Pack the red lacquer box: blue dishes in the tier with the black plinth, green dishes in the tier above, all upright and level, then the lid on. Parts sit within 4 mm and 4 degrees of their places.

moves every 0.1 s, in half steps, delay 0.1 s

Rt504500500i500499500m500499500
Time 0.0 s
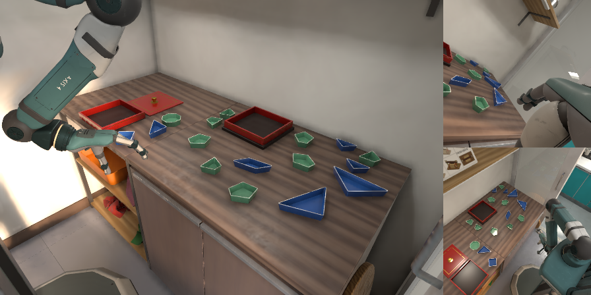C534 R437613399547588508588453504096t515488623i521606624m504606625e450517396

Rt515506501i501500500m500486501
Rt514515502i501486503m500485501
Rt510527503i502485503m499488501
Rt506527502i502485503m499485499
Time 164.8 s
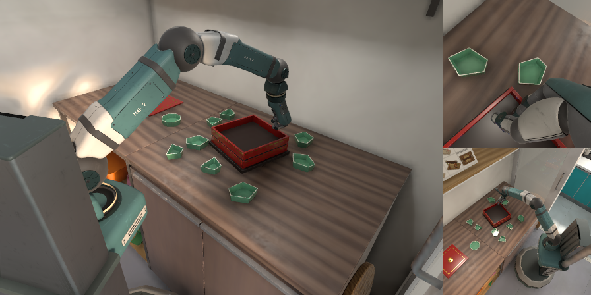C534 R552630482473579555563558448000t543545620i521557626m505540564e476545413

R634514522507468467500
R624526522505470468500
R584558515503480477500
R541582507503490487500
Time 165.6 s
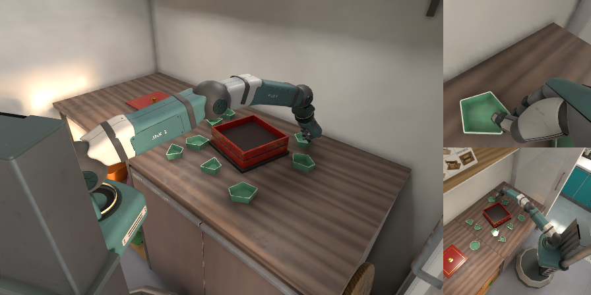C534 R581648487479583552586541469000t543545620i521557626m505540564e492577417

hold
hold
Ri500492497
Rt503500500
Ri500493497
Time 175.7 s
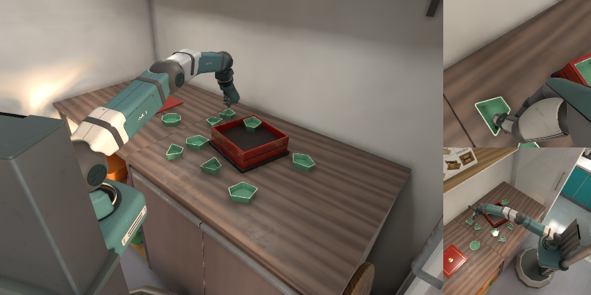C534 R504640545460575553577559475000t541545621i518549622m505540564e461573444

R499530502
hold
hold
R501500498
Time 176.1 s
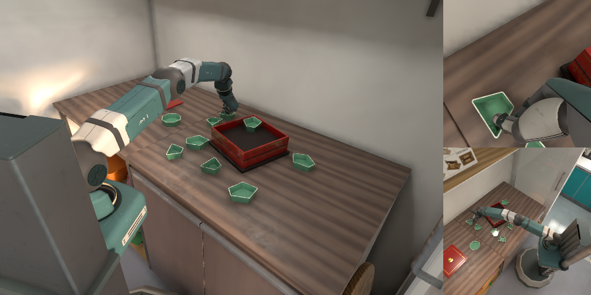C534 R504648546460574554577559475000t541545621i518549622m505540564e461577445

hold
hold
R500510500
R500524500
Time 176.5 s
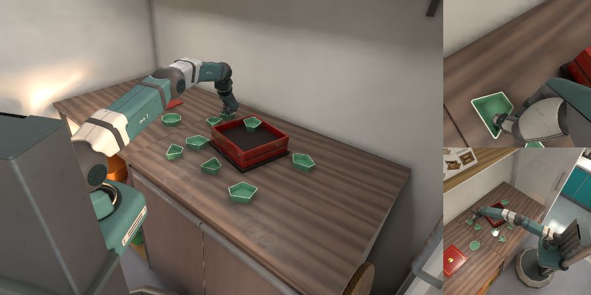C534 R504648546460574554577559475000t541545621i518549622m505540564e461577445

R501532498
R501534498
R501530498
R500524500
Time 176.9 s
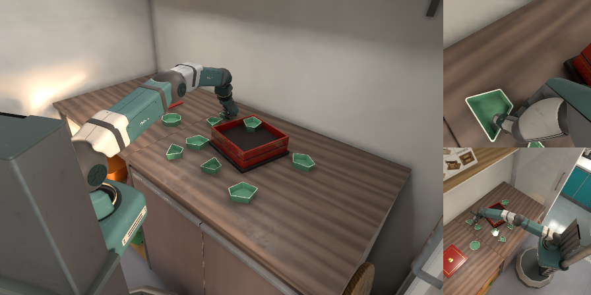C534 R504655546460574554577559475000t541545621i518549622m505540564e462580445

R500516500
hold
Rt500500499
hold
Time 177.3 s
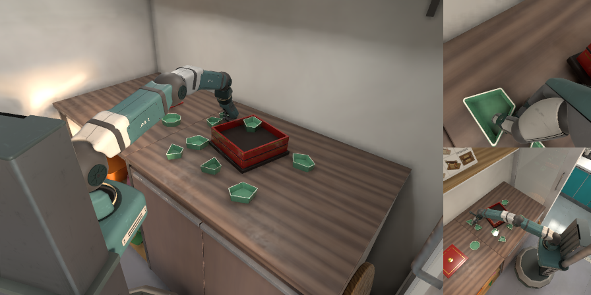C534 R504658546460574554577559475000t541545621i518549622m505540564e462582445

Rt488508498i501498500
Rt487509498i501498499
Rt488511497i501498499
Rt488512495i501497498
Rt489513495i501494497
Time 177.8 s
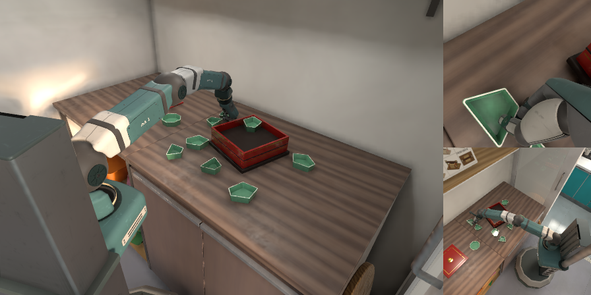C534 R504658546460574554577559475000t533550619i519550622m505540564e462582445

Rt489513495i501491496
Ri501490495
Rt491510496
Rt490510496i500492496
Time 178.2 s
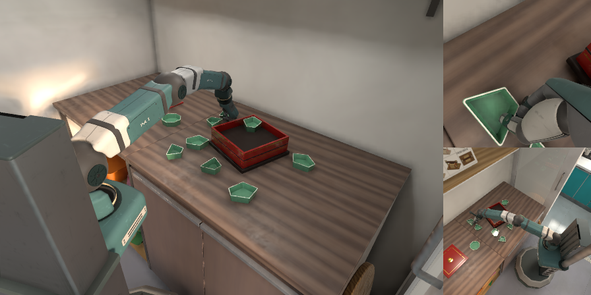C534 R504658546460574554577559475000t533551619i521551623m505540564e462582445

hold
hold
R500474500
R500442500
R500402500
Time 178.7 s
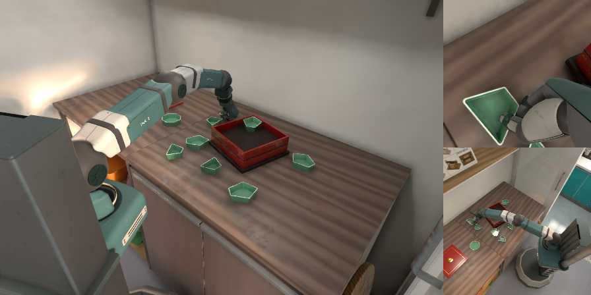C534 R504654546460574554577559475000t534552619i521552623m505540564e462581445

R500380490499502502500
R506384458493506505500
R509406420486508507500
R512444388481512510500
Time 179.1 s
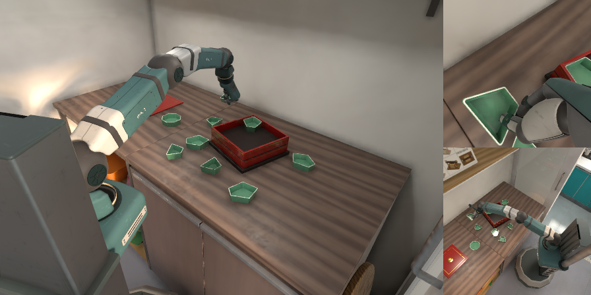C534 R505632540460575553575560471000t534552619i521552623m505540564e461568442

R514476369479514513500
R516494361476516517500
R518498359476518517500
R517502369477518515500
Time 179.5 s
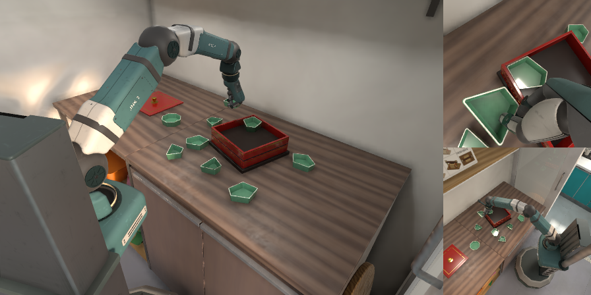C534 R508627514459579546565561455000t534552619i521552623m505540564e461547429

R515508388480516515500
R509524430487510510500
R504534470
R501528493
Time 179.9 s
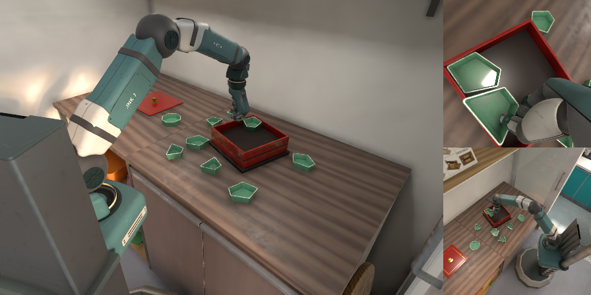C534 R510628495457580542556560443000t534552619i521552623m505540564e462540421

hold
hold
hold
R499508502495506503500
